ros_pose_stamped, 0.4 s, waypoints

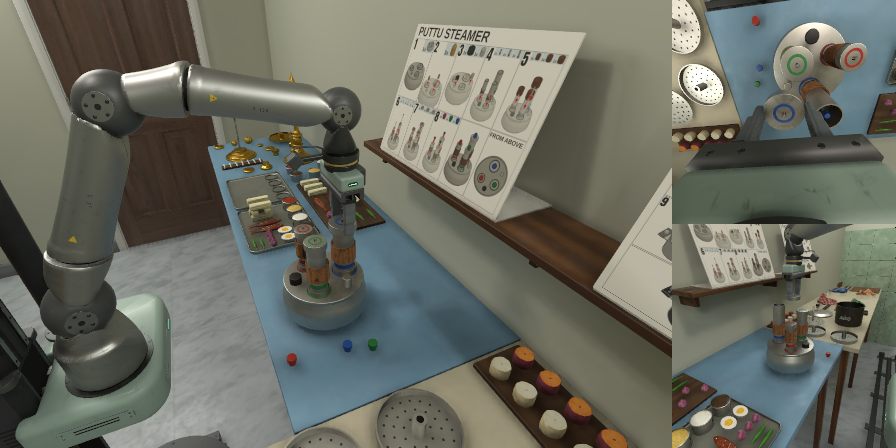R 552 -56 1127, -1 0 -100, 0 100 0, 57. Base. Camera 320 -647 1510, 30 80 -52, 93 -37 -4
pose: {position: {x: 0.5524, y: -0.0557, z: 1.1269}, orientation: {x: -0.002, y: -1.000, z: 0.002, w: 0.003}}
gripper: {position: 0.0567}
base: {forward: 0.0000, left: 0.0000, turn_left: 0.000}

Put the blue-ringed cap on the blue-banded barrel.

pose: {position: {x: 0.5784, y: 0.0114, z: 1.1400}, orientation: {x: -0.002, y: -1.000, z: 0.000, w: 0.002}}
gripper: {position: 0.0467}
base: {forward: 0.0000, left: -0.0002, turn_left: 0.000}
